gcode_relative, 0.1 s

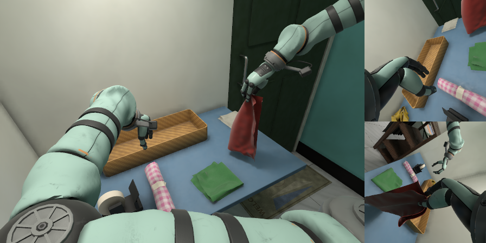R 518 15 1067, 31 5 -95, 0 100 5, 0, tips 14 35 105, 19 44 106, 3 38 105. L 549 365 1009, 0 0 -100, -87 50 0, 35, tips 13 -16 104, 18 -63 106, 4 -63 105. Base. Camera 86 427 1370, 77 -31 -56, -42 -91 -8

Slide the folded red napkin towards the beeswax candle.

T2 G91 G1 X0.0 Y0.0 Z0.0 A0.0 B0.0 C0.0 S34.7
